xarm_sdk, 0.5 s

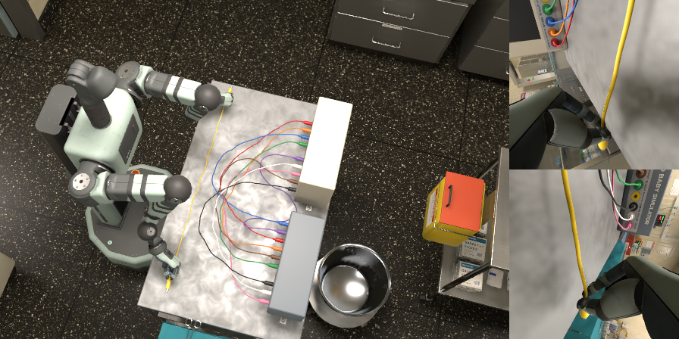R 368 -372 38, 3 -71 -71, 100 5 0, 0, tips 13 31 105, 14 46 106, 6 36 59, -8 35 52. L 367 398 38, -1 71 -71, -100 0 1, 0, tips 12 -31 106, 13 -47 106, 6 -36 58, -8 -35 52. Base. Camera 717 -692 2026, -7 37 -92, 97 25 2
right.set_servo_cartesian([367.6, -372.2, 38.2, -179.8, 45.1, 92.8])
right.set_gripper_position(0)
right.move_thumb(12.7, 30.8, 105.1)
right.move_index(14.4, 46.0, 106.1)
right.move_middle(5.7, 36.4, 58.7)
right.move_ring(-8.3, 34.6, 51.8)
left.set_servo_cartesian([366.8, 398.3, 37.7, 179.1, 45.0, -90.5])
left.set_gripper_position(0)
left.move_thumb(12.1, -31.4, 105.6)
left.move_index(13.4, -46.6, 106.4)
left.move_middle(5.6, -36.3, 57.8)
left.move_ring(-8.0, -34.7, 51.7)
base.move(0.0, 0.0, 0.0)

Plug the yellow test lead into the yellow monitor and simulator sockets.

right.set_servo_cartesian([366.8, -372.1, 37.4, -179.8, 45.2, 92.8])
right.set_gripper_position(2)
right.move_thumb(13.3, 37.2, 103.4)
right.move_index(15.3, 38.1, 103.5)
right.move_middle(5.6, 36.4, 58.6)
right.move_ring(-8.2, 34.6, 51.7)
left.set_servo_cartesian([366.4, 397.9, 37.0, 179.1, 45.0, -90.5])
left.move_thumb(12.4, -38.2, 103.8)
left.move_index(14.4, -39.0, 104.1)
left.move_middle(5.5, -36.3, 57.7)
left.move_ring(-8.0, -34.7, 51.6)
base.move(-1.4, 0.0, 0.0)
